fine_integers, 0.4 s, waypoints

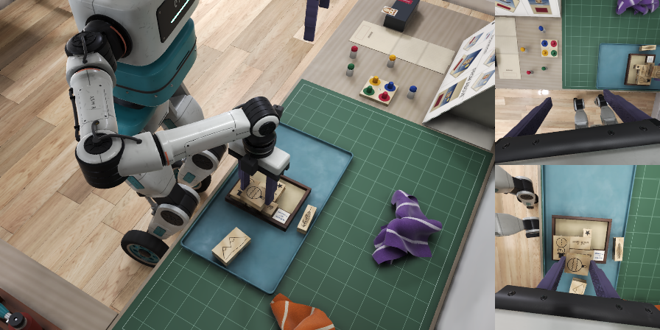R 461 -295 908, -1 0 -100, 97 -26 -1, 58. L 470 102 1119, 0 0 -100, 0 -100 0, 128. Camera 667 -908 1865, -21 56 -80, 94 35 0
46088,-29512,90792,-24910,-19056,70,5807,46994,10172,111888,-31412,-27,-3,12800

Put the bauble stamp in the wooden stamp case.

49950,-26990,90792,-30420,-7813,-56,4513,46975,10142,111937,-31421,-15,-2,12800
